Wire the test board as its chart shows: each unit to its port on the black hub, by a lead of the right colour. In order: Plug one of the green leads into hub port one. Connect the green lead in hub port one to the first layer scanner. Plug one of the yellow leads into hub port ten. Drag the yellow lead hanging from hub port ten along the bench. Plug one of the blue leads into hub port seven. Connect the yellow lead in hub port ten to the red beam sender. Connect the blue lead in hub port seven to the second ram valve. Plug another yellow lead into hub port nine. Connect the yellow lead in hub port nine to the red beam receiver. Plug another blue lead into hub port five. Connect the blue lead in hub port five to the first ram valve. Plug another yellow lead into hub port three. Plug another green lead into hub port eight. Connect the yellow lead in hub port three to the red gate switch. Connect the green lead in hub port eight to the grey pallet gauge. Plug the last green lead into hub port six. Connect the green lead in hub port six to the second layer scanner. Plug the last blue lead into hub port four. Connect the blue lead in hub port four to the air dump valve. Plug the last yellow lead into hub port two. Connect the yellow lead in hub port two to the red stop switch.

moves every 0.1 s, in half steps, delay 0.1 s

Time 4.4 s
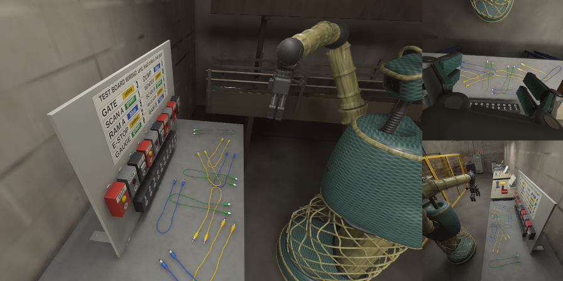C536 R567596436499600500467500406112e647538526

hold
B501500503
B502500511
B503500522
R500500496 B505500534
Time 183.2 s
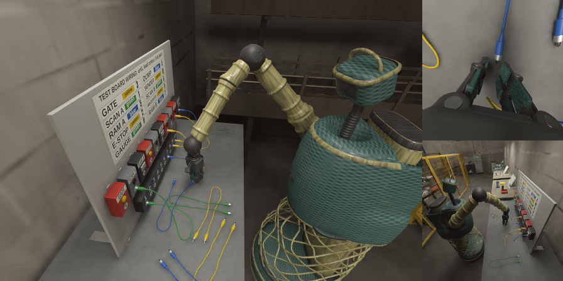C536 R484702446506600507423500564026e546559494

hold
hold
R500488498500494500508e508490487
R497474494500484500500e519478474
R490460481500472500500e522474465
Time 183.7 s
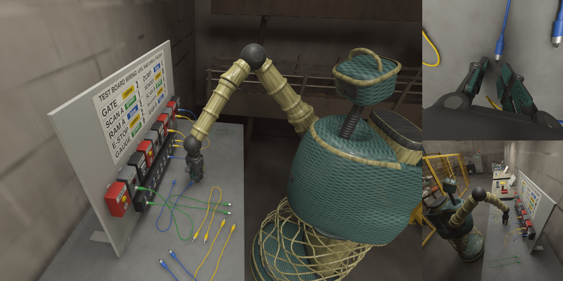C536 R483699446505600508419500559034e548556491

R480454466498466500500e521478455
R470454453498478500500e514484450
R467462446498496502500e503494457
R470478451498506502500e498500454
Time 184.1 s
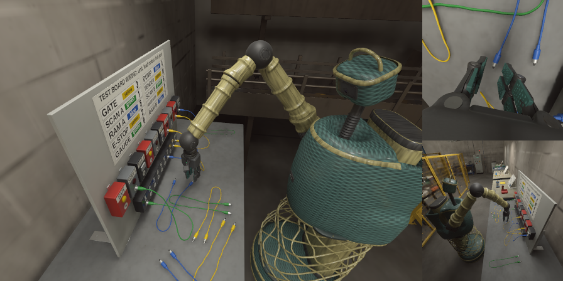C536 R478689436503600507411499546034e551553481

R478498464498508500500e498504448
R487516479498506500500e495508460
R495524491498504500500e489510479
R498518498e493506493
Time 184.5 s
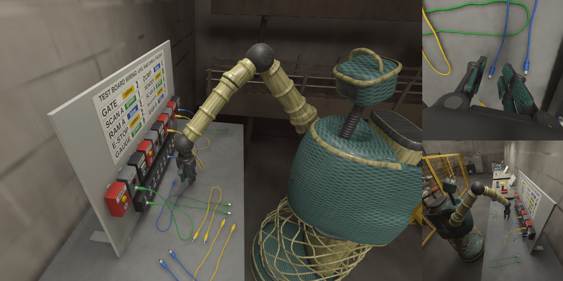C536 R475692431504600506414500550034e550555473

R500506500500502502500e498502500
R502500500e500500502
R502498500500500500500
R500502500500500500490
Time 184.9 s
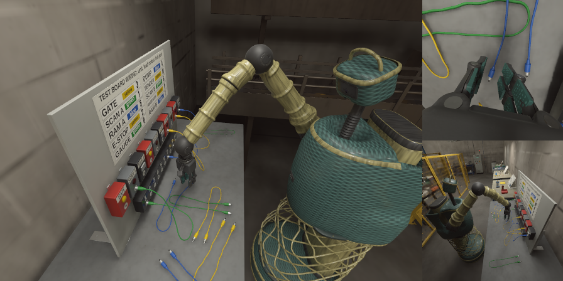C536 R475692431503600506414500551034e550555473

R496518502
R497532504
R496538502
R498534500
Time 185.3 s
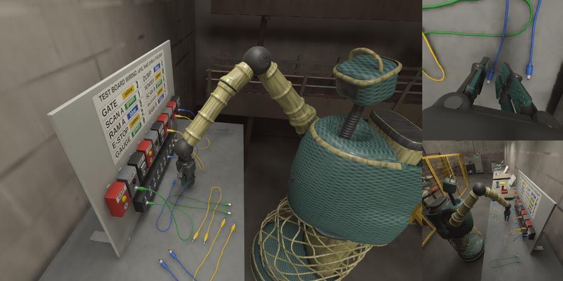C536 R474698431503600506414500551024e547558471

R502526500
R502518500
R500510500
hold
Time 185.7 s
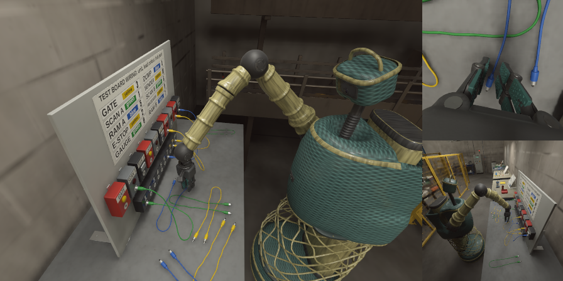C536 R474702431503600506414500551024e545560470

hold
R500504500500500500490
R500504500500500500490
R500504500500500500481
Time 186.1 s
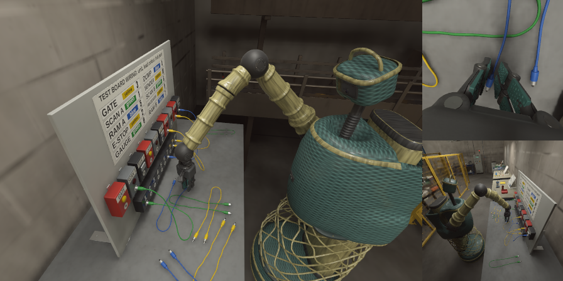C536 R474702431503600505414500551014e545560470

hold
hold
hold
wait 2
R500484500
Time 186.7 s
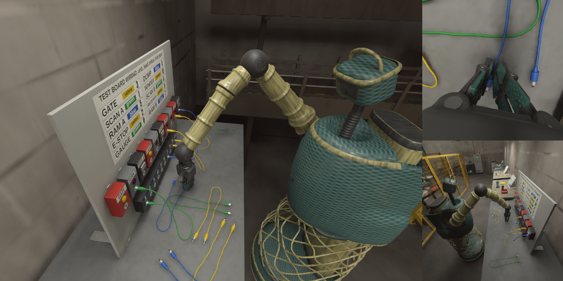C536 R474703431503600505414500551012e545560470

R500462500e516484512
R504430500e530468518
R510404499502498498500e545456521
R518386496502484498500e554450532
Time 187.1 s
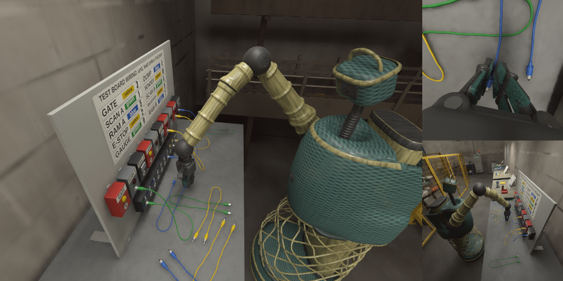C536 R474691431503600506414499551012e552553474

R525382493500468498500e558450543
R530390494500448498500e553458554
R532402494500434498500e544470563
R532412494500428498500e537478570
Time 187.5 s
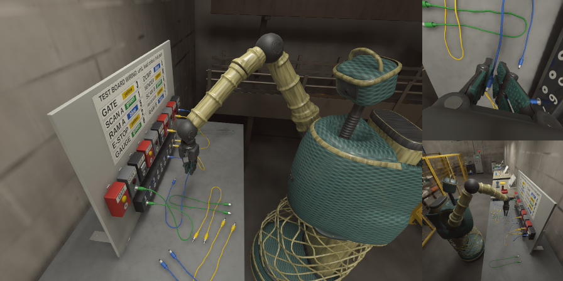C536 R480667430501600507403499522012e564543485

R530416498500428498500e531484573
R528416501500428498500e529490575
R529416503500426498500e525496576
R527416505500426500500e523500576
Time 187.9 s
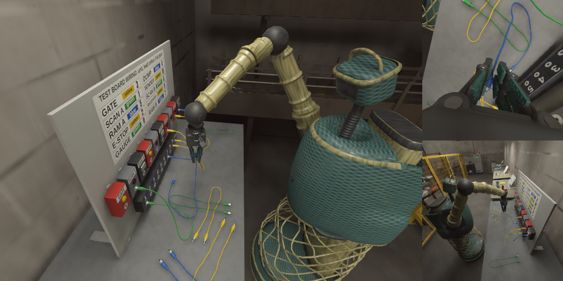C536 R487648430497600506405500467012e571541501

R523414509500426500500e519504574
R522414512500426498500e515510571
R518416512500428498500e510516567
R514416512502428500500e507518562
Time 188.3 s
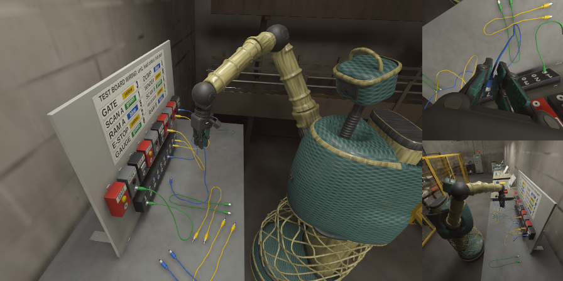C536 R492628432494600504438499421012e575542517

R512414513502432500500e504518554
R510410513500442498500e505514540
R505406511500454498500e507506525
R503404508500474500500e511498509
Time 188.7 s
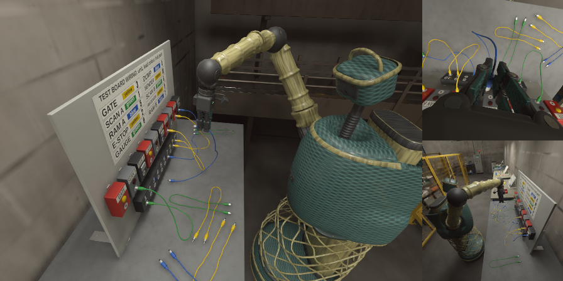C536 R495608435493600501482500402012e576545527

R503406506500490500500e513490494
R503410508e517486490
R504412516e517486492
R507416527e520488500
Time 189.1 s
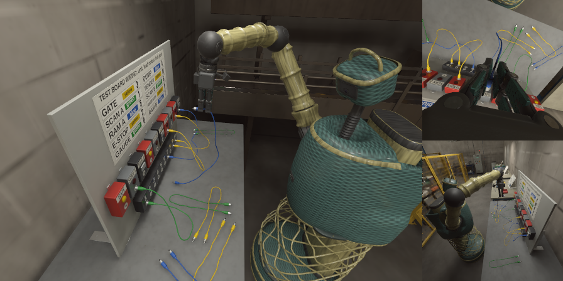C536 R496588438492600500490499400012e580543526

R511418537e523490505
R514424551e526494515
R516432565e529498527
R520444582e533504542
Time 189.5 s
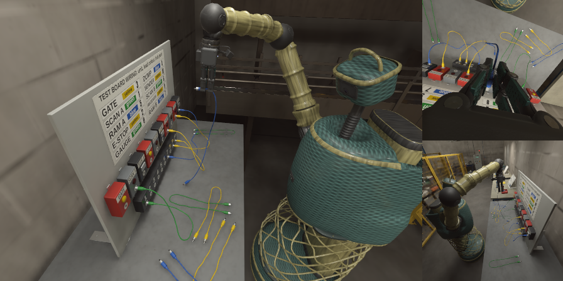C536 R498570448492600500490499400012e586541530

R526458598e539510558
R530474613e543518571
R533486623e546526579
R533494627e548532581
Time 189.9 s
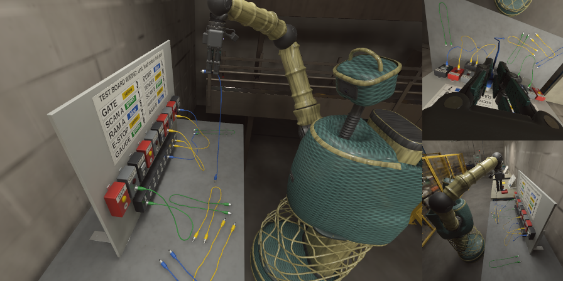C536 R504562471492600500490499400012e596546546

R533498627e548536579
R533500627e547540575
R535500627e547542571
R536500629e547546569
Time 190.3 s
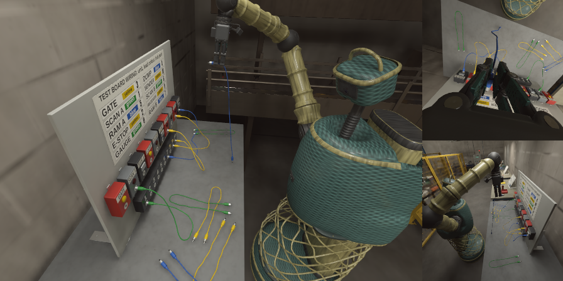C536 R512562499492600500490499400012e607555564

R535502627e544546565
R534504615e539544556
R530508597e534542546
R522514568e524534535
